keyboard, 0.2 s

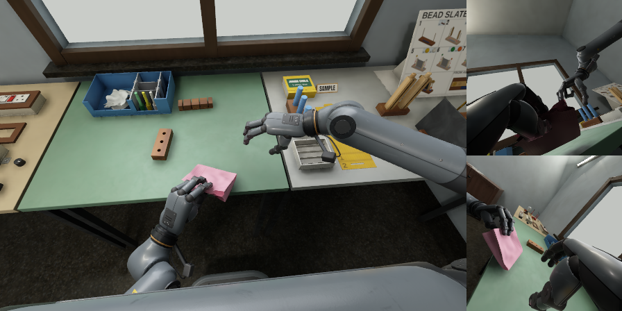R 77 472 360, -38 92 11, -88 -39 26, 64, tips 17 7 123, 27 87 124, 6 87 125, -13 40 66. L -72 512 247, 54 34 77, -7 93 -36, 0, tips 17 -38 123, 24 -55 124, 6 -55 124, -13 -41 60. Base. Camera 1364, 0 82 57, 100 0 0

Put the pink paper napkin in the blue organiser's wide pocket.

L> a22 r31 w19 k4 q1 j1
